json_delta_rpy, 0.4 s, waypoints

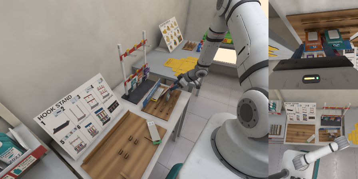R 469 -372 819, 64 14 -76, -21 98 0, 70. Base. Camera 155 319 1415, 56 -53 -64, -73 -68 -8

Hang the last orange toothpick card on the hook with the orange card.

{"arm": {"position": {"x": 1.7, "y": 1.0, "z": -1.5}, "rotation": {"roll": 0.1, "pitch": -0.5, "yaw": -0.1}, "grip": 0.61}, "base": {"forward": 0.2, "left": 0.0, "turn_left": 0.0}}
